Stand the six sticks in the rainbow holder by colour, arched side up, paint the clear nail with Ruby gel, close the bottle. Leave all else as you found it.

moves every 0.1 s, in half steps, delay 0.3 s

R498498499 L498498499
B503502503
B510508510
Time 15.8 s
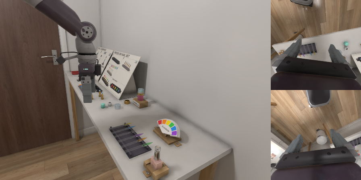C519 R436536278500600500487500599094e382446252 L456554383499600500487500599094e402461359

R500500500 B519516520
B528523529
B537530538
B543536544
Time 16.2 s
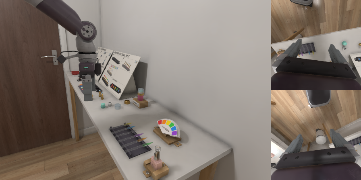C519 R437535280500600500486500599094e384446254 L456553385499600500486500599094e403461362

B547540549
B549542552
B550542553
B549541551
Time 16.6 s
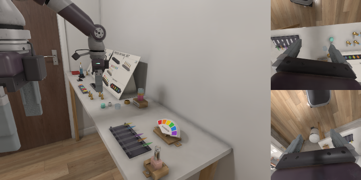C519 R454536308500600500474500596094e400446272 L459554415499600500474500597094e408461381

B545538548
B540533542
B533527535
B525521526
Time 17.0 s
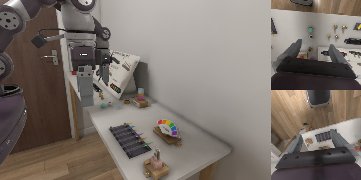C519 R466536341500600500461500592094e420446301 L457554448499600499461500592094e411461410

B516513516
hold
hold
hold
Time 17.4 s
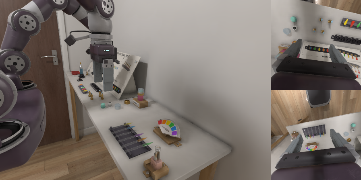C519 R473536367500600500451500587094e431445322 L452554473499600499451501587094e410461430

hold
hold
hold
hold
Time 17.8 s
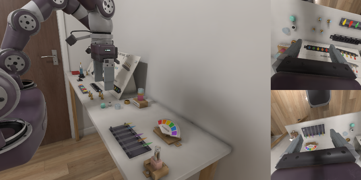C519 R473535369500600500450500587094e432445325 L452554474499600500450500587094e410461432

hold
hold
hold
R513516502498500503460
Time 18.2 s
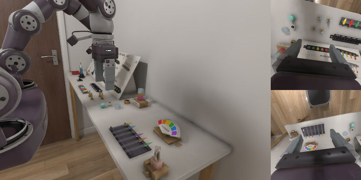C519 R474536370500600500450500587094e433446325 L452554475499600499450500587094e411461432

R530536507496502509460
R540556510494502511460
R543570513496502509461
R542578511496502509500
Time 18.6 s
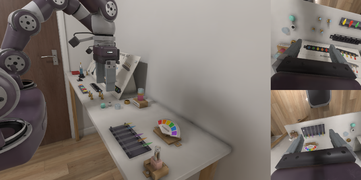C519 R475538370498600499450500587072e434446326 L452554475499600499450500587094e411461432

R538580509496502509500
R534584508494500508500
R531586509495500506500
R528588506497502508500
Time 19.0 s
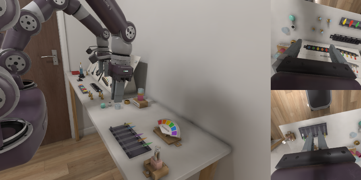C519 R485553373489599495452500588018e449452338 L452554475499600499450500587094e411461432

R522586504496502509500
R513574502496502509500
R506558499497502508500
R500532497498500503500
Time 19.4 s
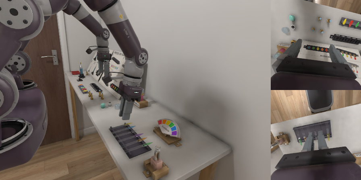C519 R491572375482598491453500588018e463464349 L452554475499600499450500587094e410461432

hold
hold
hold
hold
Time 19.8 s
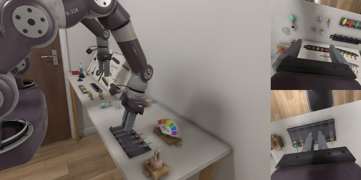C519 R493582375477597487453500588018e471474354 L452554475499600499450500587094e410461432

hold
hold
R500498497
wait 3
R501512496
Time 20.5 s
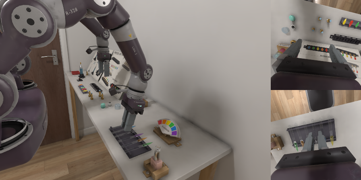C519 R493582375478597488453500588018e471474354 L452554475499600499450500587094e410461432

R500528493
R500530493
R499522494
R500510497
hold
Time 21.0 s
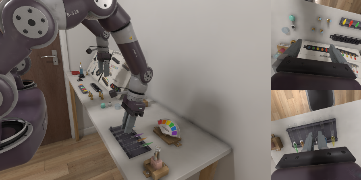C519 R493585375477597488453500588018e472476355 L452554475499600499450500587094e410461432

hold
R498498499502500501489
hold
hold
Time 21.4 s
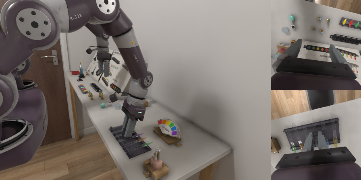C519 R493588374477597488453500588018e474478355 L452554475499600499450500587094e410461432

hold
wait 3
R498478499
R500456500500498497500
R509448504500488490500
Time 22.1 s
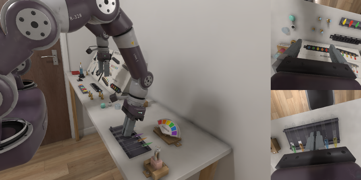C519 R493588374477597488453499588008e474478355 L452554475499600499450500587094e410461432

R517450511502478481500
R527456518503472477500
R535462527501470476500
R541470531501470476500
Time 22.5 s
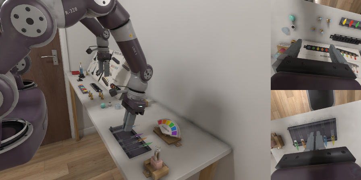C519 R494582375479597488452500588008e470473354 L452554475499600499450500587094e410461432

R543476535504470475500
R543480535504470475500
R545482537504470475500
R547484538504472475500
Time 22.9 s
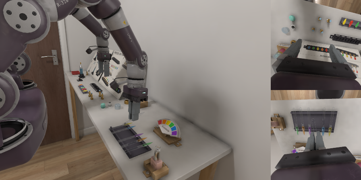C519 R501573380501599487434510574008e465468354 L452554475499600499450500587094e410461432

R547488538502472474500
R547494538502470474500
R547498538504470475500
R547502538505470474500
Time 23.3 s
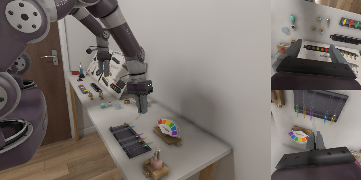C519 R511569388521597491422522559008e463468356 L452554475499600499450500587094e410461432

R545506534505470474500
R537510528504470475500
R528514519503474477500
R514508511502484484500
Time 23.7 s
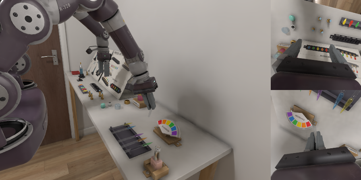C519 R520569396537593498416534543008e463471359 L452554475499600499450500587094e410461432

R503502502502494494500
R500498497501498498500
hold
hold
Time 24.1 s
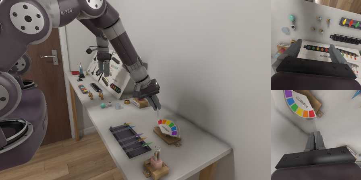C519 R528571402551585509416548527008e464474360 L452554475499600499450500587094e410461432

hold
hold
R497500498
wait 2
R498498496
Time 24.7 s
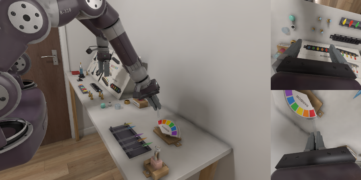C519 R528571402553585510417549526008e464474360 L452554475499600499450500587094e410461432

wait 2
R509510502501500498500
R516520505
R513516502
R507508500
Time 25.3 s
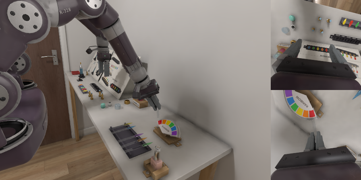C519 R528571402553585510417549526008e464474359 L452554475499600499450500587094e410461432

R502504494
R500506487500502500500
R500508480
R499512474497502500500
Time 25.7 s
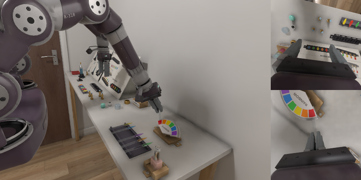C519 R531575403553584510417549526008e466478361 L452554475499600499450500587094e410461432

R497512470
R498510473
R499506479
R498504486
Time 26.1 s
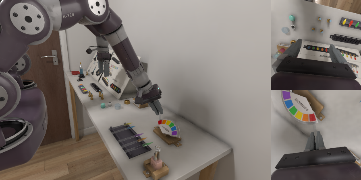C519 R530576399553584508417549527008e466478360 L452554475499600499450500587094e411461432

hold
hold
hold
R499502492499500502509
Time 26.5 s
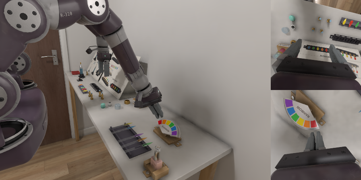C519 R530578396553584509417550527008e466478358 L452554475499600499450500587094e410461432

hold
R499496494
R487482490
R475468483499502502500
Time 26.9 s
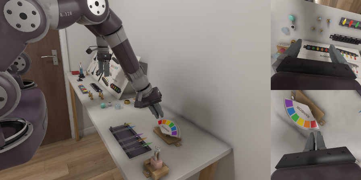C519 R530578396553584509417550527011e467478358 L452554475499600499450500587094e410461432

R467466475498512509500
R463472467497522518500
R462480461497528523500
R463488457498528526500
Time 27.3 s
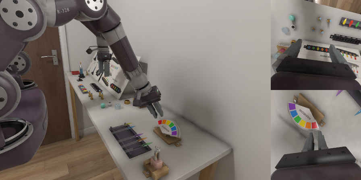C519 R529576394553585508417549526017e465475356 L452554475499600499450500587094e410461432

R462494454498528526500
R459498451496528525500
R459502451496528525500
R462504451498528526500
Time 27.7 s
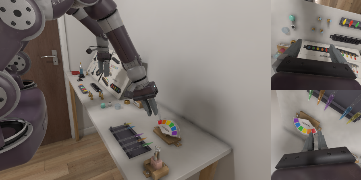C519 R520571386540592498417537541017e463468354 L452554475499600499450500587094e411461432

R463508452498528526500
R462512454498528526500
R462516454496528525500
R465520456496528525500
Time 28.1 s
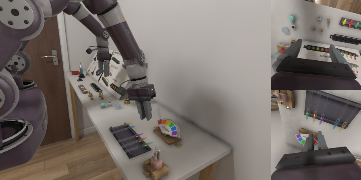C519 R512571376522597490421523557017e463465350 L452554475499600499450500587094e410461432

R469526461498526526500
R471532468498526526500
R477532477496528525500
R485528486497526523500
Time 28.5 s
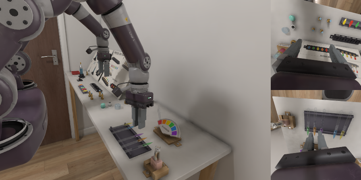C519 R505574368504599486430512570017e467466348 L452554475499600499450500587094e410461432

R492516494499516514500
hold
hold
hold
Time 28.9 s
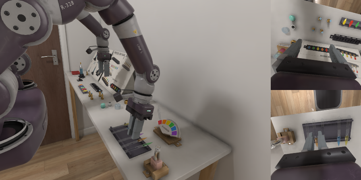C519 R500581362482597486444502583017e474472347 L452554475499600499450500587094e410461432

R501514496
R505526494
R504528495
R500520497
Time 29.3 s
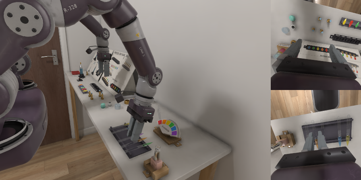C519 R499582362478597487448500585017e475473347 L452554475499600499450500587094e410461432

R497510498
R498502499
hold
R501498498500500500490
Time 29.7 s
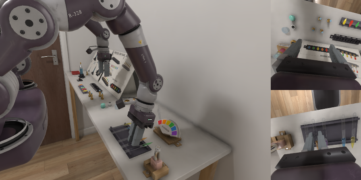C519 R500588361478597487448500585017e478477348 L452554475499600499450500587094e410461432

hold
hold
hold
hold
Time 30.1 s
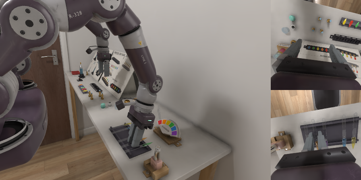C519 R500588361478597487448500585017e478477348 L452554475499600499450500587094e410461432

hold
R498478499
R502456501500500497500
R515438516504492485500
R533434533508484476500
R548442546510480470500
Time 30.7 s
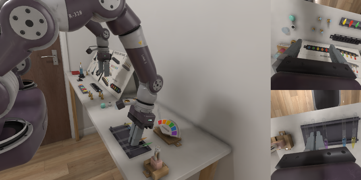C519 R500588361478596486448500585008e478476348 L452554475499600499450500587094e410461432

R558454556509480469500
R563464566509478469500
R566470568511478468500
R568476566511480468500
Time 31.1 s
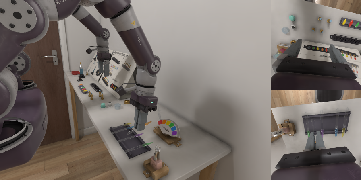C519 R507574367494599490441505580008e470468346 L452554475499600499450500587094e410461432

R568482566510480467500
R568490566510480467500
R566496565513480467500
R560506553513478467500
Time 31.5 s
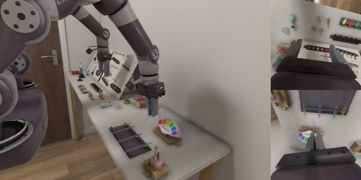C519 R519568380515599496432513572008e468468350 L452554475499600499450500587094e411461432

R547514538510480470500
R523510520507488480500
hold
hold
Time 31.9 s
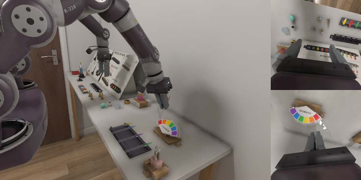C519 R534566394537593507426525563008e470472354 L452554475499600499450500587094e410461432

R500500497
hold
R501504498
R503508500500498497500
